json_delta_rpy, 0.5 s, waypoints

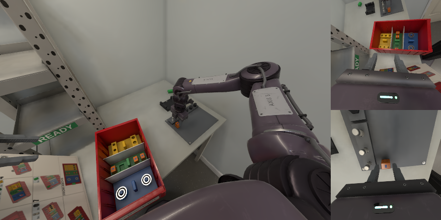R 522 -304 56, -1 0 -100, -97 -23 1, 38. L 423 258 336, 22 -60 -77, -97 -7 -23, 50. Base. Head -24 45. Camera 130 -33 644, 64 -29 -71, -41 -91 0

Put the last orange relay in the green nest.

{"right": {"position": {"x": -0.6, "y": 0.8, "z": -24.1}, "rotation": {"roll": 0.0, "pitch": 0.1, "yaw": 0.0}, "grip": 0.00}, "left": {"position": {"x": -0.4, "y": 0.1, "z": 0.1}, "rotation": {"roll": 0.1, "pitch": 0.0, "yaw": 0.0}}, "base": {"forward": 0.0, "left": -0.1, "turn_left": 0.0}, "head": {"pan": 0.1, "tilt": 0.0}}
